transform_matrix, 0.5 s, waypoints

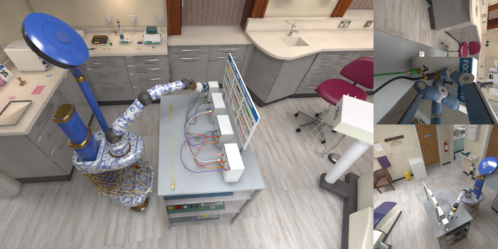R 754 404 1013, 72 38 -57, 69 -41 60, 25, tips 0 29 102, 13 8 146, -14 10 145. Base. Camera 496 -793 1968, 6 65 -75, 100 -7 2
matrix: 0.004 0.690 0.724 0.754 0.830 -0.406 0.382 0.404 0.558 0.599 -0.575 1.013; gripper: 0.025; thumb: 0.000 0.029 0.102; index: 0.013 0.008 0.146; middle: -0.014 0.010 0.145
base: 0.000 0.000 0.000

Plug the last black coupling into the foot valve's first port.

matrix: 0.005 0.688 0.725 0.757 0.830 -0.408 0.381 0.402 0.558 0.600 -0.573 1.013; gripper: 0.037; index: 0.025 0.014 0.150; middle: -0.016 0.014 0.148
base: 0.000 0.000 -0.001
